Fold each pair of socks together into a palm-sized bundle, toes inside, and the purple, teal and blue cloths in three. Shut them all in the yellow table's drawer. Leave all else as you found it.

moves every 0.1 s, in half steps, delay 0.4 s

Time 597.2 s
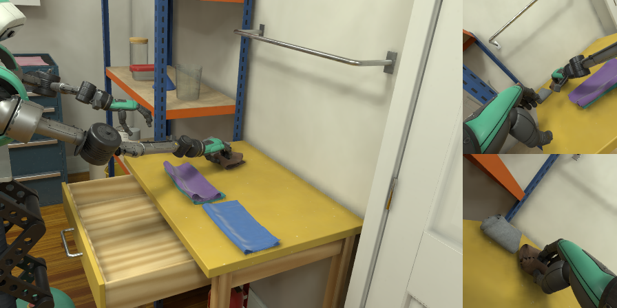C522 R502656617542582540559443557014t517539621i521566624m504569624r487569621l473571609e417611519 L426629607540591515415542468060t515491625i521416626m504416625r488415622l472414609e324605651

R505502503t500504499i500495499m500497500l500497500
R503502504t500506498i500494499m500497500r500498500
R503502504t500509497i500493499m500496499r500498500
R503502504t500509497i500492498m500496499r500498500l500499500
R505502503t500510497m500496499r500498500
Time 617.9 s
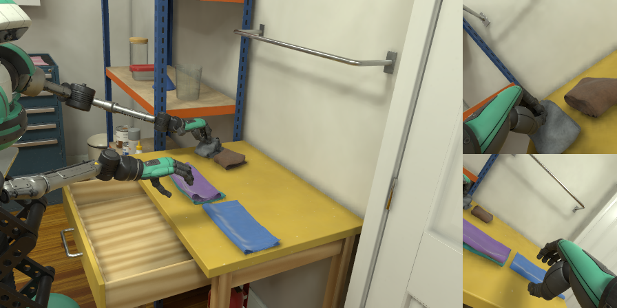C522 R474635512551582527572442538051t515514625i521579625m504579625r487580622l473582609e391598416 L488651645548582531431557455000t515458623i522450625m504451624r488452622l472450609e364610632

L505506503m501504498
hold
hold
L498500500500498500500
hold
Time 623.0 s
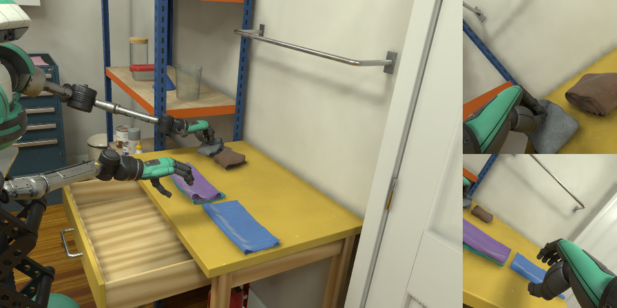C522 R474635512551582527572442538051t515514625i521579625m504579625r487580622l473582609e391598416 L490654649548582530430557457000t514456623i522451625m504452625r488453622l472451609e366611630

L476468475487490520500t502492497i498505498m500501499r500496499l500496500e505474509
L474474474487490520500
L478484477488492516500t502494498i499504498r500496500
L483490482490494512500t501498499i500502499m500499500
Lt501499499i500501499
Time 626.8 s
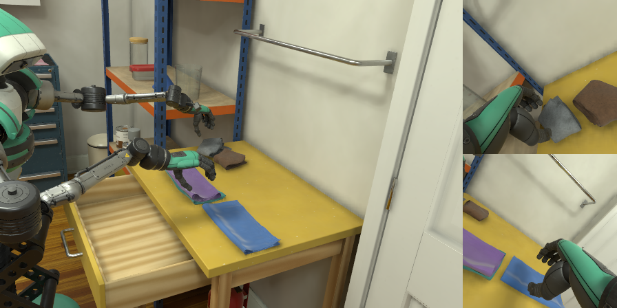C522 R488633518544587523577450540051t515514625i521579625m504579625r487580622l473582609e405610423 L484638642518596520435527429050t515486625i521421626m504421625r488421621l472418609e376612634

R500500500e504512499 Le505510503
hold
hold
hold
hold
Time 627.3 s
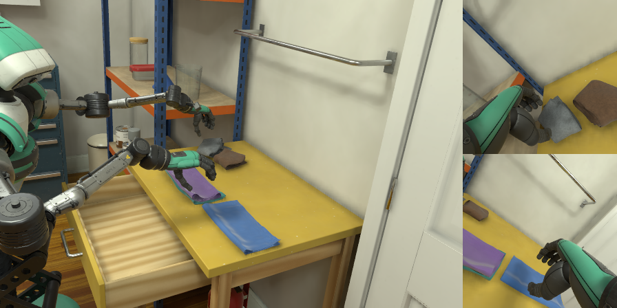C522 R488632518544587523577450540051t515514625i521579625m504579625r487580622l473582609e408617423 L484638642518596520435527429050t515486625i521421626m504421625r488421621l472418609e378619636

hold
L507502505500496500500
L514502514498492502500
L526504524496488503500
L533506531494484503500
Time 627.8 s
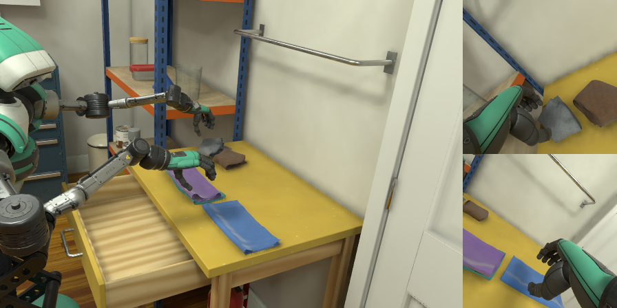C522 R488632518544587523577450540051t515514625i521579625m504579625r487580622l473582609e408618423 L484638642518596520435527429050t515486625i521421626m504421625r488421621l472418609e379619636

L533510531494482503500
L529512530494484503500
L527518528494486503500
L524526527494486503500
L517536520496490503500
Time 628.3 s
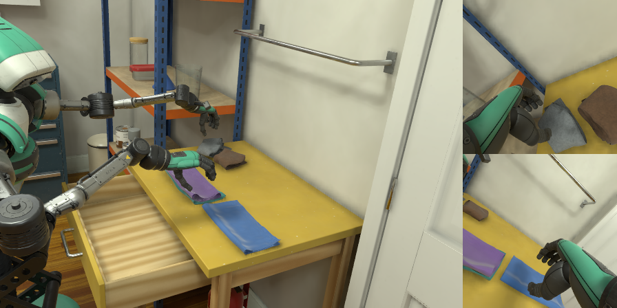C522 R488632518544587523577450540051t515514625i521579625m504579625r487580622l473582609e408618423 L490639647514597519442524422050t515486625i521421626m504421625r488421621l472418609e384617631

L510544513498494502500
L505548507
L503546504500498500500
L500536500
L500522500
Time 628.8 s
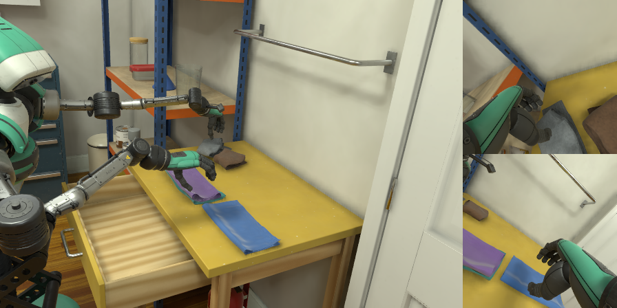C522 R488633518544587523577450540051t515514625i521579625m504579625r487580622l473582609e408618423 L495646654509598515451518415050t515486625i521421626m504421625r488421621l472418609e393613620

L500510500
hold
hold
Lt500500499
hold
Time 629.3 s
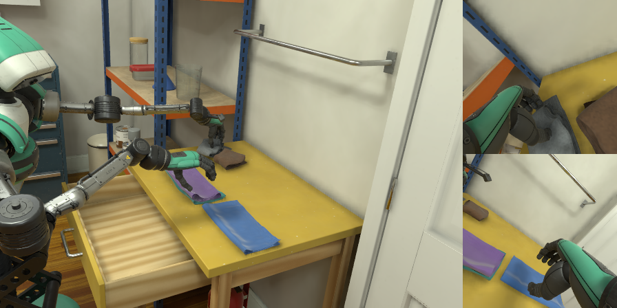C522 R488633518544587523577450540051t515514625i521579625m504579625r487580622l473582609e408618423 L496655654509598515452518414049t515486625i521421626m504421625r488421621l472418609e394616617

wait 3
L498500498t500498500i500501499r500504500l500505500
L497502496t501493500i500504499m500502500r500506500l500506500
L497504496t500496501i500504500m500505500r500504500l500504500
L497502496t500496500i500502500m500502500r500503500l500503500
L497500496t500500501m500502500
L497500496t500496500i500505500m500505500r500505500l500504500
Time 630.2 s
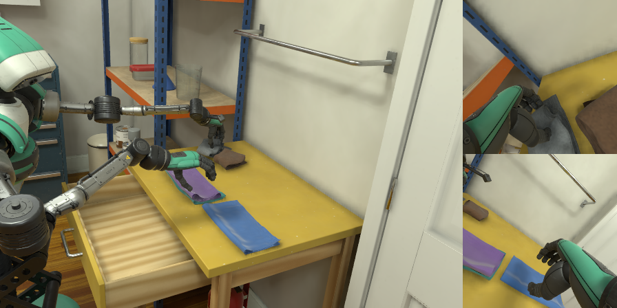C522 R488633518544587523577450540051t515514625i521579625m504579625r487580622l473582609e408618423 L496656654509598515452518414048t515484624i521422625m504421625r488422621l472421609e394616617

L497500494i500504500m500505500
L497500494t500495500i500504500m500505500r500504500l500505500
L497500496t500496500i500505500m500505500r500503500
L495500497t500496500m500505500r500504500l500505500
L495500497t500495500i500504500m500505500r500504500
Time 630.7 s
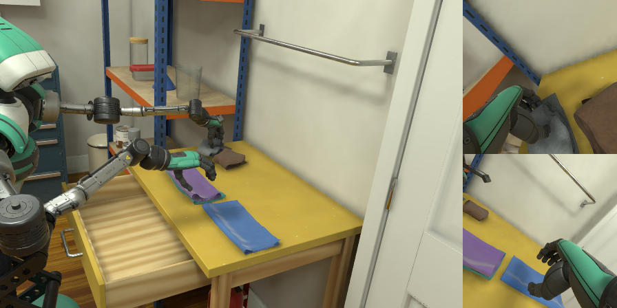C522 R488633518544587523577450540051t515514625i521579625m504579625r487580622l473582609e408618423 L495656653509598515452518414039t515480625i521425625m504425625r488427621l472425609e393617618

L497500496t500495500i500505500m500505500r500504500l500505500
L497500496t500495500m500505500r500504500
L497500494t500495500i500505500m500505500r500504500l500505500
L497500496t500495500i500505500m500505500r500504500l500505500
L497500496t500495500i500505500m500505500r500504500l500505500
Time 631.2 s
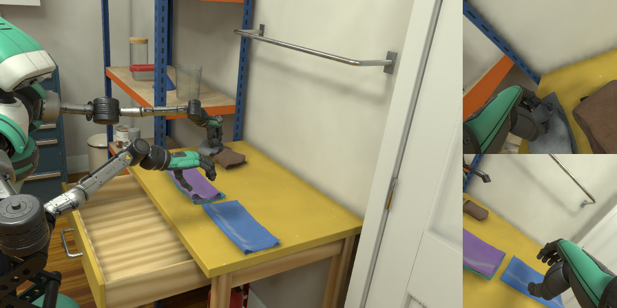C522 R488633518544587523577450540051t515514625i521579625m504579625r487580622l473582609e408618423 L494656652509598515452518414024t515473625i521433625m504434625r488434621l472432609e392618620

L497500496t500494500i500505500m500506500r500504500l501506500
L497500494t500494500i500505500m500506500r500504500l501506500
L497498494t499493500i500506500m500506500r500504500l500506500
Lt499492499i500506500m500507499r500504500l500505500
L498500498t500490499i500507499m500508499r500504500l500505500
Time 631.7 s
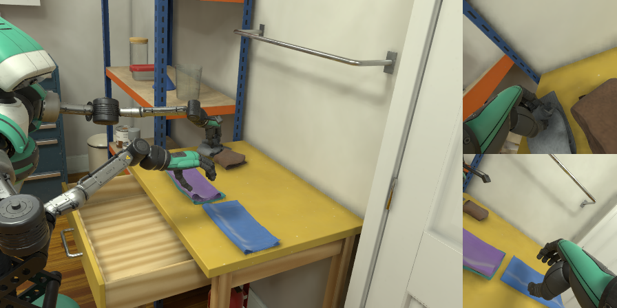C522 R488633518544587523577450540051t515514625i521579625m504579625r487580622l473582609e408618423 L494656651509598515452518414011t515467625i521440626m504441626r488440621l472440609e392619620

Lt500495498i500509498m500508498r500505500l500505500
Li500508498m500503498r500505500
Lt500484495i499509497m501506497r500506500
Lt501475492i499511496m501507496r500505500
Lt502470490i499513495m501509496
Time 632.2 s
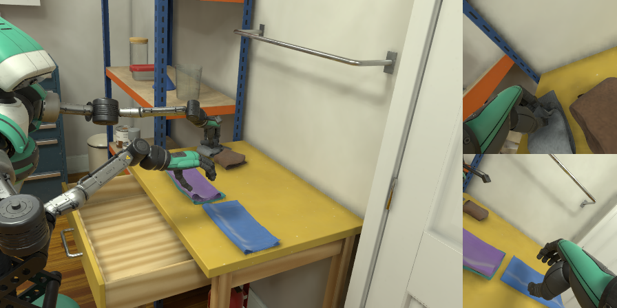C522 R488633518544587523577450540051t515514625i521579625m504579625r487580622l473582609e408618423 L493656650509598515452518414005t515465626i521444627m504446627r488445621l472448609e391619621

Lt502471489i499514494
hold
hold
hold
L500492498
L497484494
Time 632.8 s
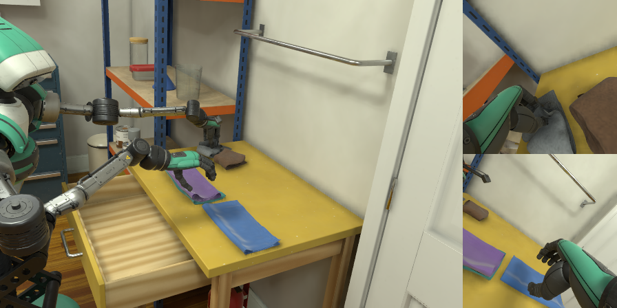C522 R488633518544587523577450540051t515514625i521579625m504579625r487580622l473582609e408618423 L493656650509598515452518414003t516464626i522445627m504447627r487452622l472451609e391620621

L495470491
L490462487
L487458482e493486517
L484460476502502500500
L482462474504504499500
L481462470504504497500
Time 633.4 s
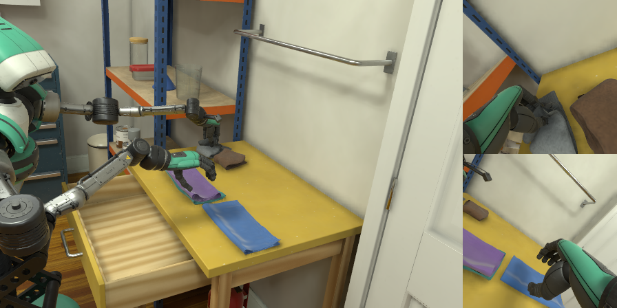C522 R488633518544587523577450540051t515514625i521579625m504579625r487580622l473582609e408618423 L493653649509598515452518414003t516464626i522445626m504447627r487452622l472451609e391619622

L479466469504504497500
L479470469506506497500
L482478474506504497500
L487488482504502497500
L493494491
